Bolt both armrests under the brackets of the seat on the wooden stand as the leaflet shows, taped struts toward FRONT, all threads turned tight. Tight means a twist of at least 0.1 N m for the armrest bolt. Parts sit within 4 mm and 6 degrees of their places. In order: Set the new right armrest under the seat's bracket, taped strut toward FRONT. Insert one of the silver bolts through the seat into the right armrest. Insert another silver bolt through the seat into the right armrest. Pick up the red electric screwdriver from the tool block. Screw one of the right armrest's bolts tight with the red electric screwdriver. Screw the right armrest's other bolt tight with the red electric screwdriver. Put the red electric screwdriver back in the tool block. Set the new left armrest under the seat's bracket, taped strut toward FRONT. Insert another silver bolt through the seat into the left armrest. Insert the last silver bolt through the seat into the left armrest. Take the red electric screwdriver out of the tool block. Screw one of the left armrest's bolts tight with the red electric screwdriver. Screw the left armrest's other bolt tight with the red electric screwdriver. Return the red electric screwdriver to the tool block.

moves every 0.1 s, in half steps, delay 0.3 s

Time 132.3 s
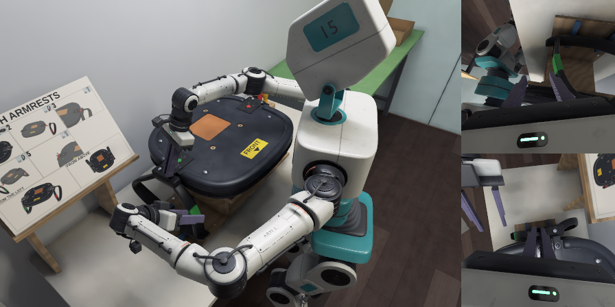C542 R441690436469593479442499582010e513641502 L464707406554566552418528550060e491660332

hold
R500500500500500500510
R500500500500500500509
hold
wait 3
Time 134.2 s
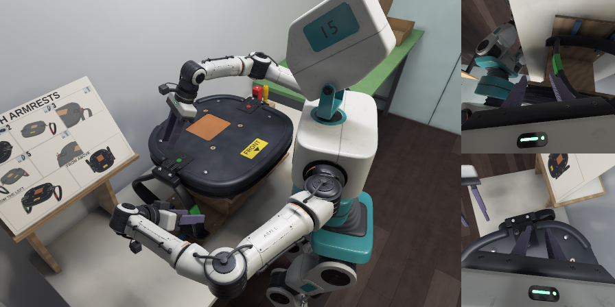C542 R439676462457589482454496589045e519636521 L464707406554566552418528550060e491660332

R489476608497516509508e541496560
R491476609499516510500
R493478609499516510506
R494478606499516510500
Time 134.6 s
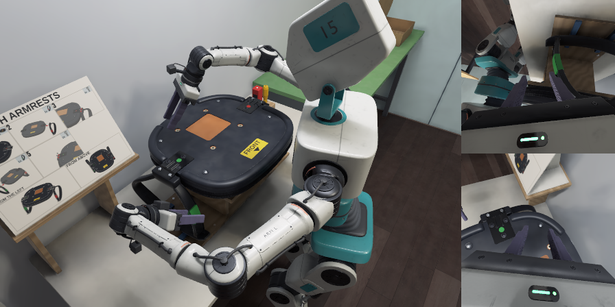C542 R437670489447584487467494594061e530636541 L464707406554566552418528550060e491660332

R500482606499518510504
R512488603499518510500
R525496603499518508500e559510551
R536502601498516506500e562508548
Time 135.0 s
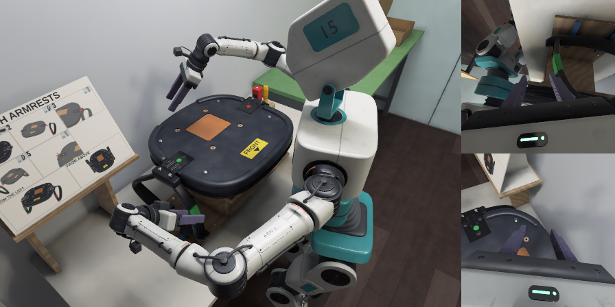C542 R436665509440579492478493597071e536638549 L464707406554566552418528550060e491660332

R545506599499516504500
R550510597501518504500
R552510597501518503500
R552512597499518502500
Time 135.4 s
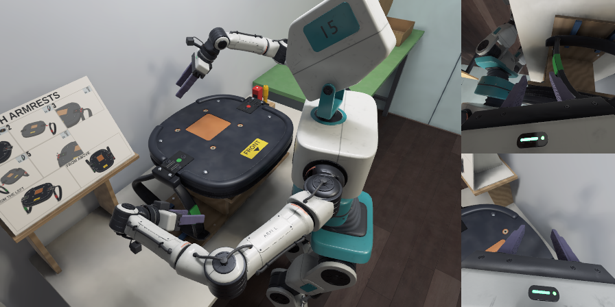C542 R444665535434575500493493600071e552642562 L464707406554566552418528550060e491660332

R552512597499518502500e571514528
R554512598501518504500
R554510596501518504500
R554514596501518503500
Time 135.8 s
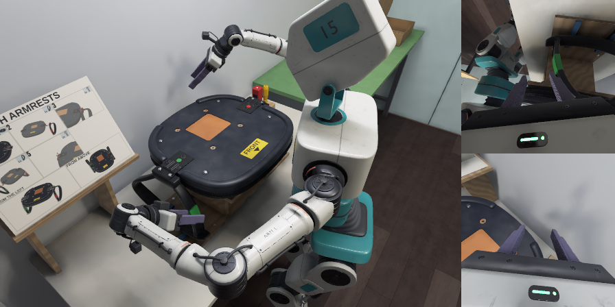C542 R454667553433574509505493600071e564645568 L464707406554566552418528550060e491660332

R556516591499518502500
R563522582499518504500
R571526572499518504500
R578532564499518502500
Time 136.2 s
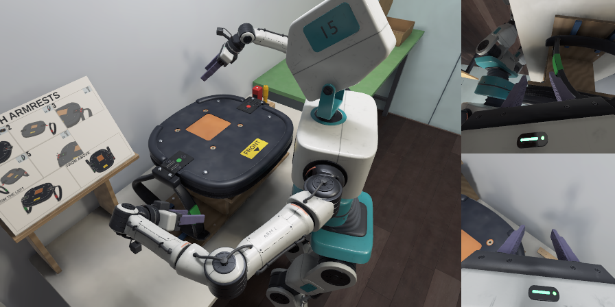C542 R468670577433572519521494598071e583650573 L464707406554566552418528550060e491660332

R583538555499518502500
R587542550499518504500
R589544549499516504500
R590546547499516504500
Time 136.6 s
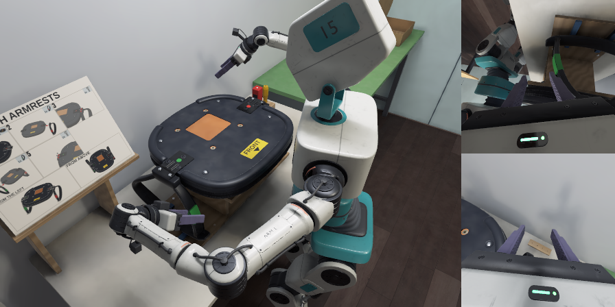C542 R485677591434570528534495594071e601655572 L464707406554566552418528550060e491660332

R590546547497518503500e584516469 Le502500501
R590544547497518501500
R588542546497516501500
R585542543499516502500
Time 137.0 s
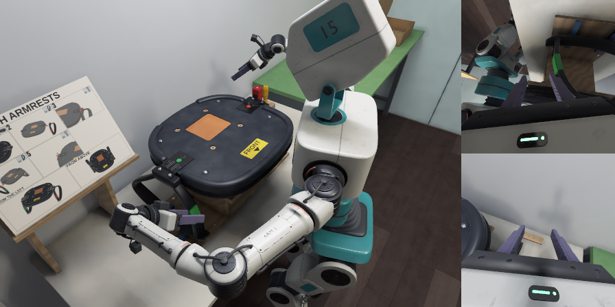C542 R505687601436568535546497589071e621658566 L464707406554566552418528550060e491660332

R568534536499514502500
R545524523499510502500e531510477
R525514513
R511504506
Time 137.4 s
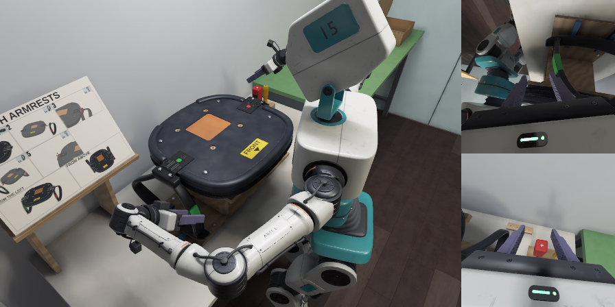C542 R522695609439567542556499583071e633659560 L464707406554566552418528550060e491660332

hold
hold
hold
R495516503
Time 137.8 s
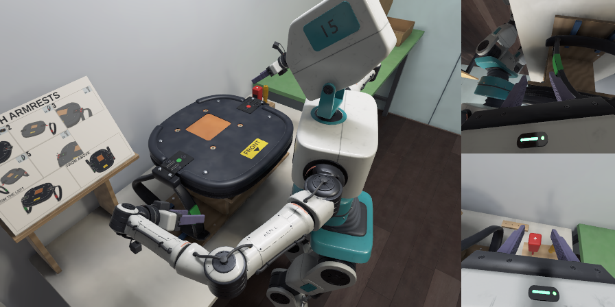C542 R527697611439567543558499582071e638661556 L464707406554566552418528550060e491660332

R490534505
R482558509
R480576510
R482576509
R488562504500498500495
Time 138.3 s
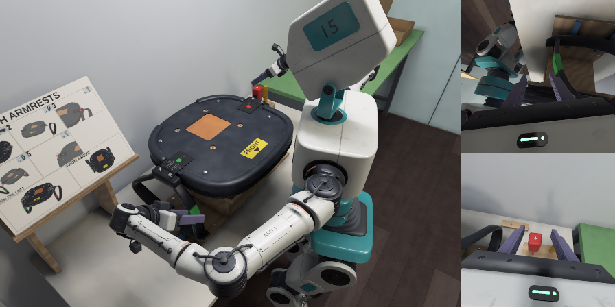C542 R525702612440567543558499581071e636660558 L464707406554566552418528550060e491660332

R495548503e489504507
R497536501500500500493e492508504
R500526500
R500514500
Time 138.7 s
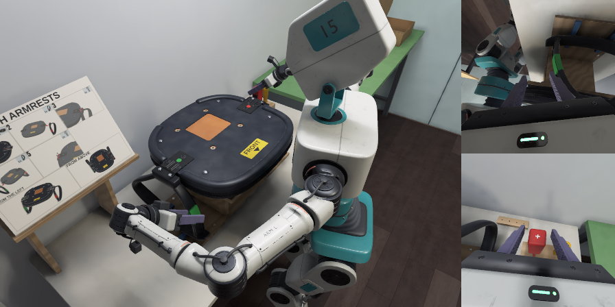C542 R522718614439567543557499582071e632660560 L464707406554566552418528550060e491660332

hold
R500502500
R500500500500500500460
R500500500500500500460
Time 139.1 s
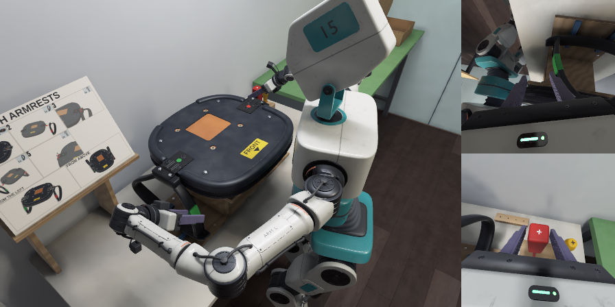C542 R522723614439567543557499582064e631660561 L464707406554566552418528550060e491660332

R500500500500500500460
R501500498500500500490
R501500498500500500490
R500500500500500500490
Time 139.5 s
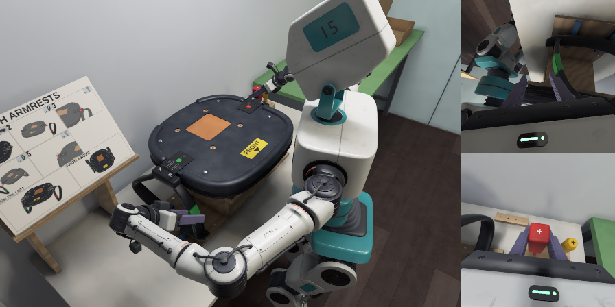C542 R522723614439567543557499582042e631660561 L464707406554566552418528550060e491660332

hold
hold
hold
hold
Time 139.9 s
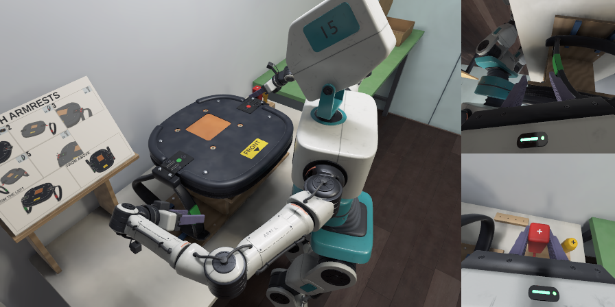C542 R522723614439567543557499582042e631660561 L464707406554566552418528550060e491660332

R500488500
R500472500
R498446499
R501428498
R501416498
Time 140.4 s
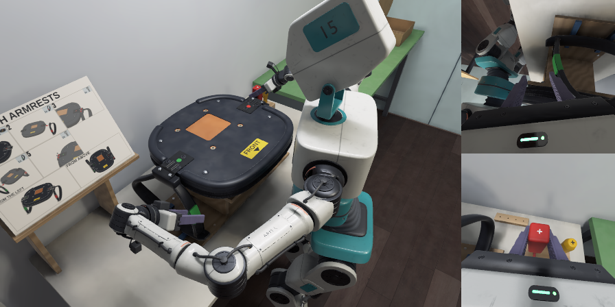C542 R522720614440567543557499582042e632660560 L464707406554566552418528550060e491660332

R495414496
R472422476505496504500e487506506
R448432455511492506500
R434438444513490506500
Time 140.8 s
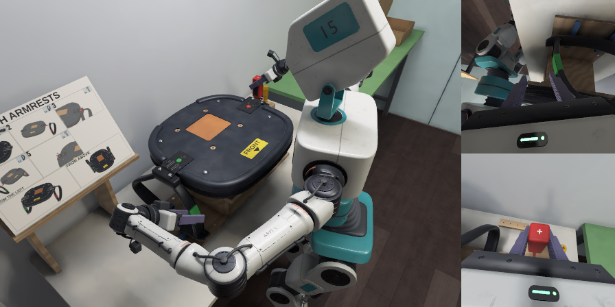C542 R521703614440567543558499582042e633659560 L464707406554566552418528550060e491660332

R432440439512488508500
R431442437512488508500
R431442437512488508500
R428442438515486507500
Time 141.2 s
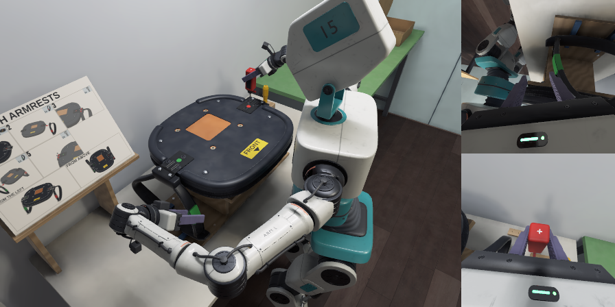C542 R510691604435562544553495585042e629660562 L464707406554566552418528550060e491660332

R431444437515486507500
R431442437512488508500
R431442437512488508500
R431442437513488506500
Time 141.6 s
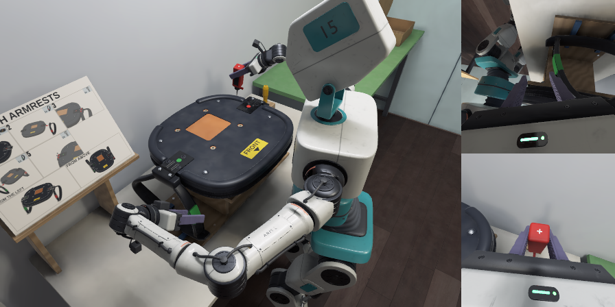C542 R493677589427553543544488589042e615657569 L464707406554566552418528550060e491660332

R431442435513486506500
R434442432512484508500
R437442428512482508500e434478501
R441446423510478508500e442472497
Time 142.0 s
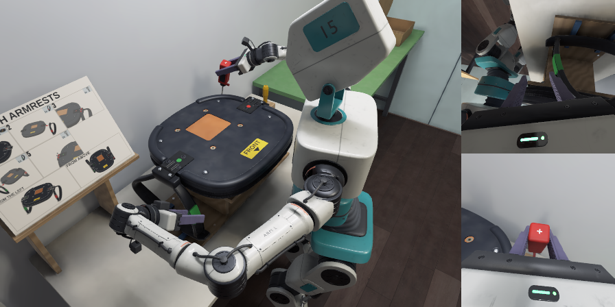C542 R479667577421546541537482591042e603655572 L464707406554566552418528550060e491660332

R445446418509474505500
R449448413509472505500
R451448412509470505500
R452448410507468504500
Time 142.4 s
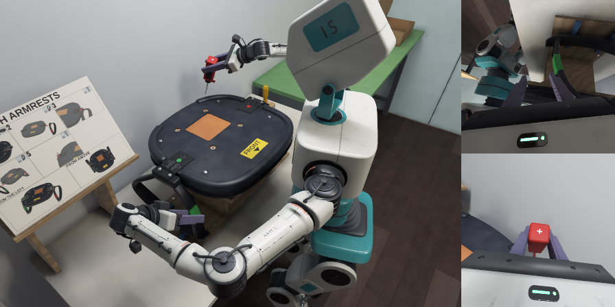C542 R463653559413539530522476594042e585649573 L464707406554566552418528550060e491660332

R452448410507470504500
R454450411507472504500e445472482
R457458408505472504500e449474481
R462466405502476501500e443472475
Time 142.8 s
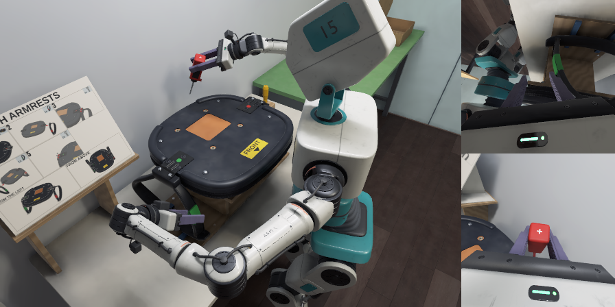C542 R452642540407535512501470596042e573645571 L464707406554566552418528550060e491660332

R467476403499480496500
R473488398497484491500
R475500397494488487500
R478504396492490485500e436472453
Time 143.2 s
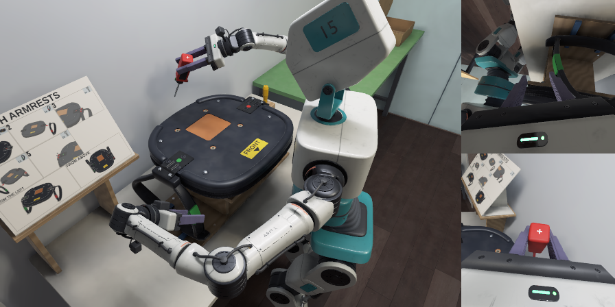C542 R443635519407536495483469594042e561639565 L464707406554566552418528550060e491660332

R481506394492492485500e438466446
R483506393492492485500
R482508395492492485500
R482506395492492485500
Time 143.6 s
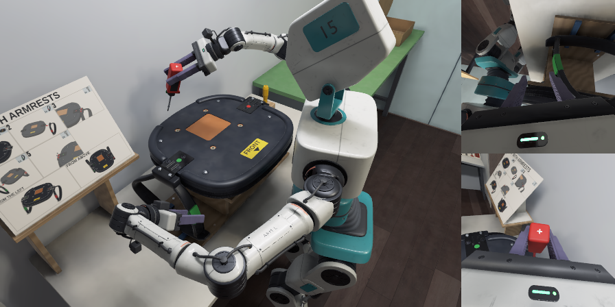C542 R437636496412546485472477593042e546633555 L464707406554566552418528550060e491660332

R482506395492492485500
R481506392492492485500e449480420
R481508392493492483500e455480415
R483506393492492485500e458486412
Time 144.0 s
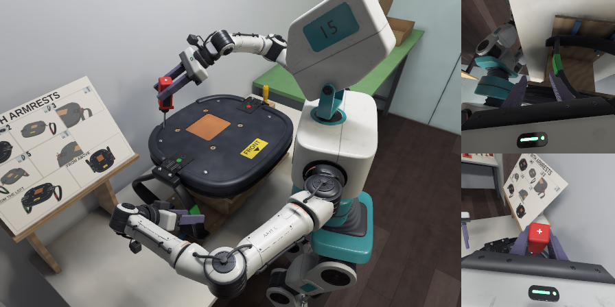C542 R433638472420555477464486592042e533629540 L464707406554566552418528550060e491660332

R483506399492492487500e463494414
R488516422495494490500
R492524447496496492500
R496528475
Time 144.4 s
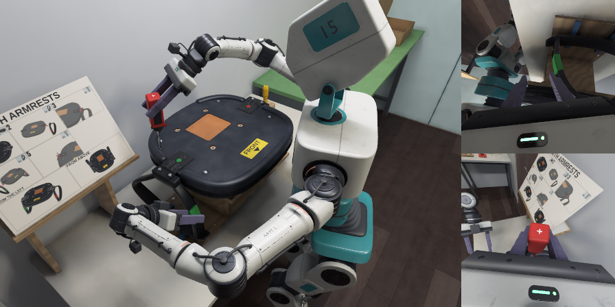C542 R429640452428563470458496591042e525626526 L464707406554566552418528550060e491660332

R499524496
R501514503
hold
hold
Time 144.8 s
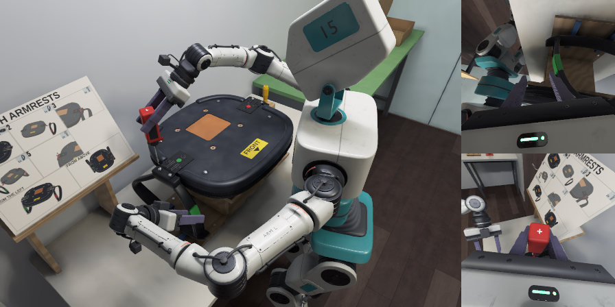C542 R427646442432565467456500590042e520628516 L464707406554566552418528550060e491660332

R501502498
R501506498
R501510498
R500510500
R502512501
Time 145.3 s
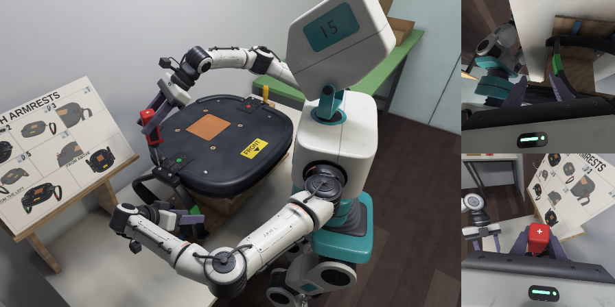C542 R427647442432565467456500590042e520629517 L464707406554566552418528550060e491660332

R502514501
R502512501
R500516500501500498500
hold
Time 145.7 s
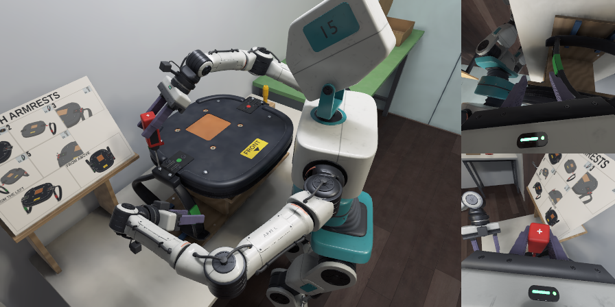C542 R427649442432565467456500590042e520630517 L464707406554566552418528550060e491660332

R498518499
hold
hold
hold
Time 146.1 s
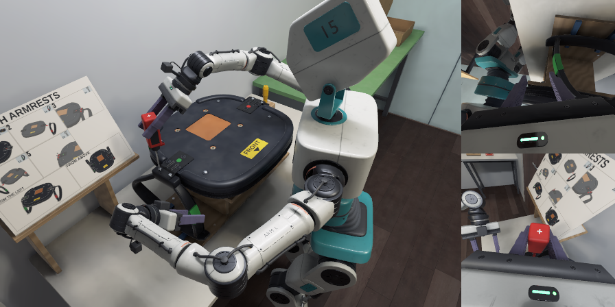C542 R427650442431564466456500590042e520630518 L464707406554566552418528550060e491660332

R498518499
hold
R498518499
hold
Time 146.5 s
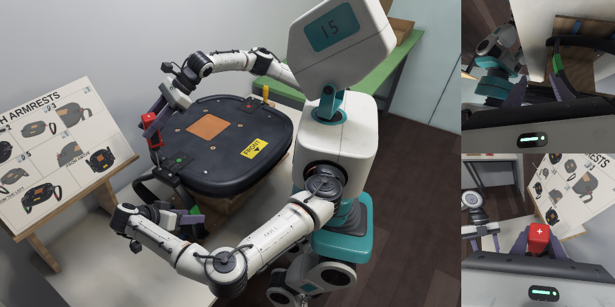C542 R427650442431565466456500590042e520631518 L464707406554566552418528550060e491660332

R498518499
hold
R498518499
hold
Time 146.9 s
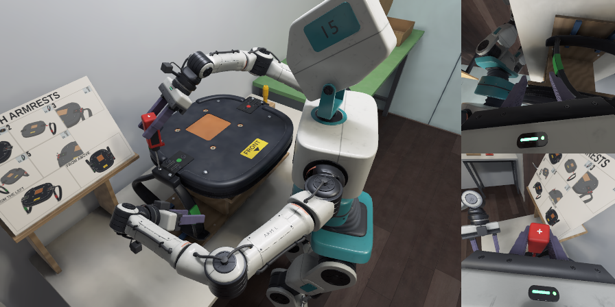C542 R427650442431565466456500590042e520631518 L464707406554566552418528550060e491660332

R498520499
hold
hold
hold
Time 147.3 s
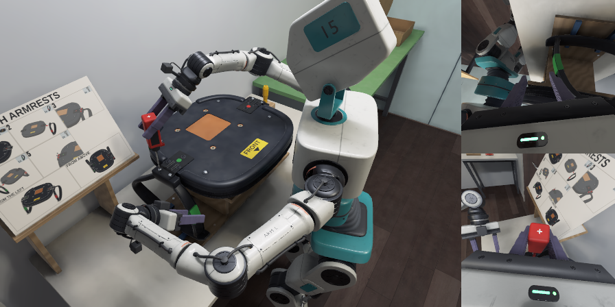C542 R427650442431565466456500590042e520631518 L464707406554566552418528550060e491660332

R498520499
hold
hold
hold
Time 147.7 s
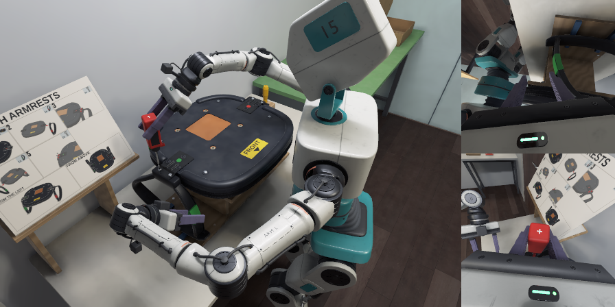C542 R427650442431565466456500590042e520631518 L464707406554566552418528550060e491660332

R498518499
hold
hold
hold
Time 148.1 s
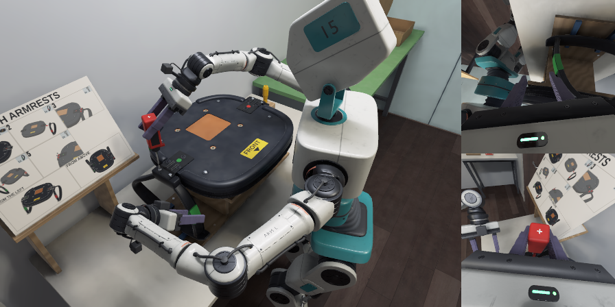C542 R427651442431565466456500590042e520631518 L464707406554566552418528550060e491660332

hold
hold
hold
hold
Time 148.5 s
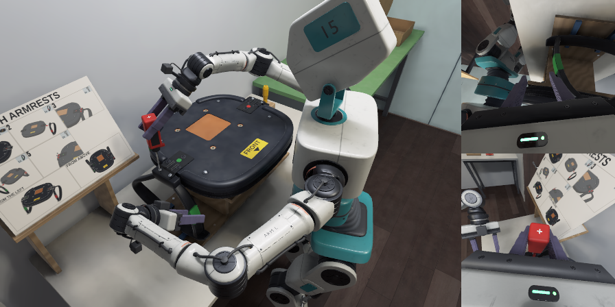C542 R427651442431565466456500590042e520631518 L464707406554566552418528550060e491660332

hold
hold
hold
hold
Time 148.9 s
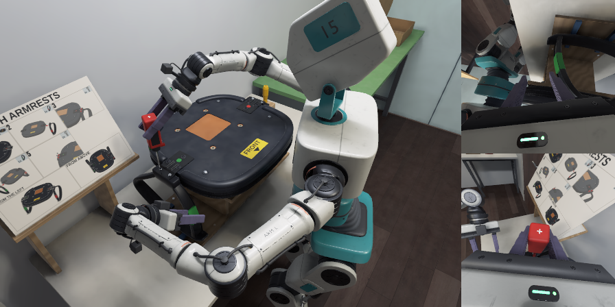C542 R427651442432565467456499590042e520631518 L464707406554566552418528550060e491660332

hold
hold
hold
hold
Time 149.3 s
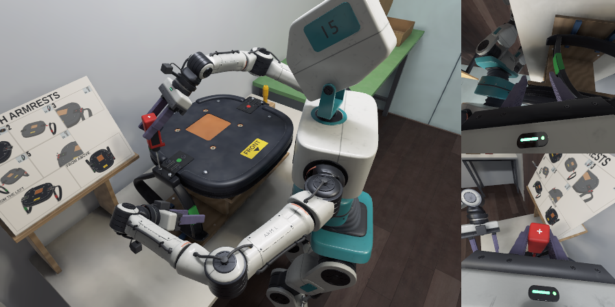C542 R427651442432565467456499590042e520631518 L464707406554566552418528550060e491660332

hold
hold
hold
hold
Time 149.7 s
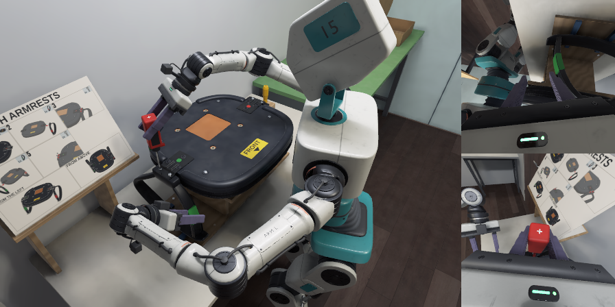C542 R427651442432565466454498589042e520631518 L464707406554566552418528550060e491660332

hold
hold
R498512499499500497500
R498506499499496497500
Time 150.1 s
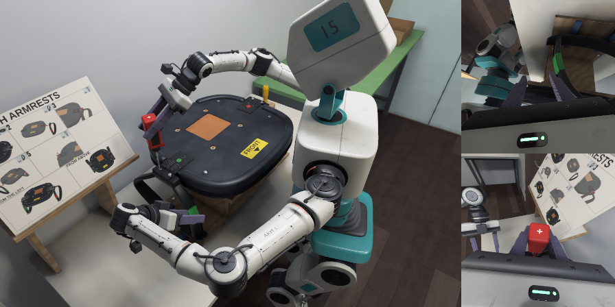C542 R427651442432565466454498589042e520631518 L464707406554566552418528550060e491660332

R498502499
R499498497
R501494498
R501488498
hold
